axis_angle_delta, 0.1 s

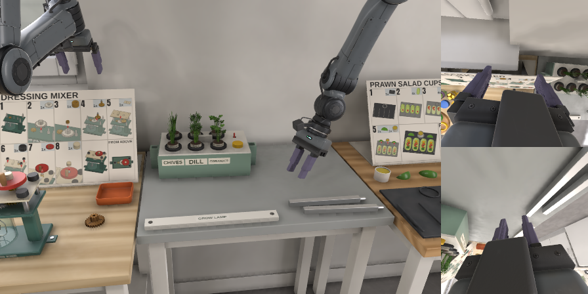R 160 -390 81, -18 38 -91, -76 -64 -12, 32. L 357 270 332, 34 0 -94, 0 -100 0, 94. Base. Camera -758 -154 617, 89 -1 -45, 0 -100 1

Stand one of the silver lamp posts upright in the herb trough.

right position: -1.2 -1.4 -0.5; rotation: 0.06 0.26 -0.96 9.3
left position: 0.0 0.0 0.0
base: 0.0 0.0 0.0
